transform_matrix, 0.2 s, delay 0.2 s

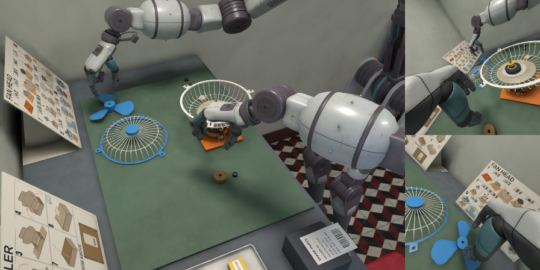R 867 -419 111, -1 1 -100, 95 30 -1, 36, tips 21 20 153, 22 96 155, 9 55 93. L 635 42 159, 14 -16 -98, -66 72 -21, 58, tips 21 -18 153, 34 -97 155, 9 -97 155. Base. Camera 943 701 844, -28 -68 -68, -92 40 -2
right matrix: -0.302 0.953 -0.009 0.867 0.953 0.302 0.009 -0.419 0.011 -0.006 -1.000 0.111; gripper: 0.036; thumb: 0.021 0.020 0.153; index: 0.022 0.096 0.155; middle: 0.009 0.055 0.093
left matrix: -0.742 -0.655 0.139 0.635 -0.670 0.725 -0.160 0.042 0.004 -0.212 -0.977 0.159; gripper: 0.058; thumb: 0.021 -0.018 0.153; index: 0.034 -0.097 0.155; middle: 0.009 -0.097 0.155
base: 0.000 0.000 0.000

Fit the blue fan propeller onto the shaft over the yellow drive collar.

right matrix: -0.302 0.953 -0.009 0.867 0.953 0.302 0.007 -0.417 0.010 -0.006 -1.000 0.074; thumb: 0.021 0.019 0.154
left matrix: -0.742 -0.656 0.139 0.635 -0.670 0.725 -0.160 0.042 0.004 -0.212 -0.977 0.158; index: 0.034 -0.096 0.155
